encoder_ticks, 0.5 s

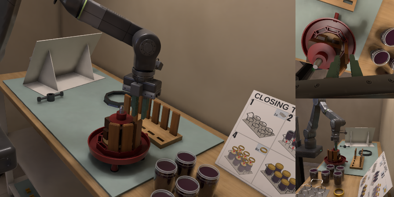R joints 32 39 74 0 67 -54, 485 -347 197, 0 0 -100, 36 -93 0, 22. Torso joints 520. Base. Camera -44 -929 600, 63 66 -40, 75 -66 10
2417,2489,2891,2050,2810,1437,22,520,0,0,2048

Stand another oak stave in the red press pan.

2293,2501,2875,2049,2817,1221,28,520,0,0,2048
